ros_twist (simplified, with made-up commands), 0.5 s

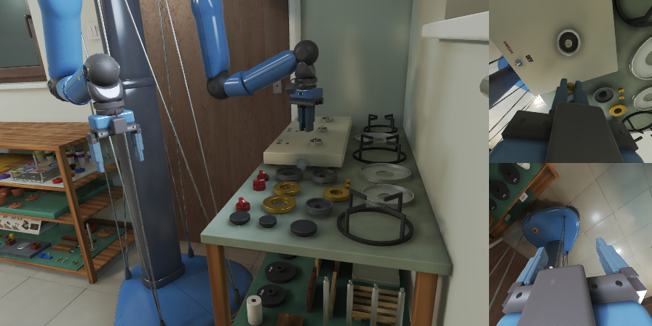R 215 -220 129, 0 0 -100, 0 -100 0, 94. L 388 319 125, 0 -1 -100, 100 -6 0, 15. Base. Camera 1044 -543 384, -70 63 -32, 68 73 -7

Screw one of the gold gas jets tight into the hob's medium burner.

right_twist: {linear: {x: 0.000, y: 0.000, z: 0.000}, angular: {x: 0.00, y: 0.00, z: 0.00}}
right_gripper: {position: 0.094}
left_twist: {linear: {x: -0.023, y: 0.116, z: -0.005}, angular: {x: 0.01, y: 0.00, z: 0.39}}
left_gripper: {position: 0.000}
cmd_vel: {linear: {x: 0.000, y: 0.000}, angular: {z: 0.000}}
